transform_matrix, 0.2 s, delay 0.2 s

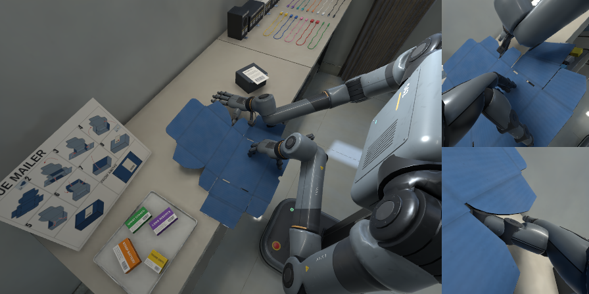R 622 -192 794, 36 -14 -92, 93 4 36, 96, tips 122 5 50, 34 145 94, 6 153 102, -22 144 97. L 359 -31 821, -4 2 -100, -97 22 5, 96, tips 17 13 122, 29 -105 124, 6 -106 124, -18 -107 121. Base. Camera 269 418 1565, 31 -45 -84, -85 -52 -4
right matrix: 0.011 0.932 0.362 0.622 0.990 0.041 -0.136 -0.192 -0.141 0.360 -0.922 0.794; gripper: 0.096; thumb: 0.122 0.005 0.050; index: 0.034 0.145 0.094; middle: 0.006 0.153 0.102; ring: -0.022 0.144 0.097
left matrix: -0.221 -0.974 -0.044 0.359 -0.975 0.220 0.017 -0.031 -0.007 0.046 -0.999 0.821; gripper: 0.096; thumb: 0.017 0.013 0.122; index: 0.029 -0.105 0.124; middle: 0.006 -0.106 0.124; ring: -0.018 -0.107 0.121
base: 0.000 0.000 0.000

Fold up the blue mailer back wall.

right matrix: -0.003 0.923 0.385 0.589 0.990 0.056 -0.129 -0.189 -0.140 0.381 -0.914 0.812; thumb: 0.125 0.008 0.025; middle: 0.006 0.153 0.101
left matrix: -0.228 -0.968 -0.106 0.356 -0.974 0.226 0.026 -0.028 -0.002 0.109 -0.994 0.806; index: 0.029 -0.106 0.123; middle: 0.006 -0.108 0.126
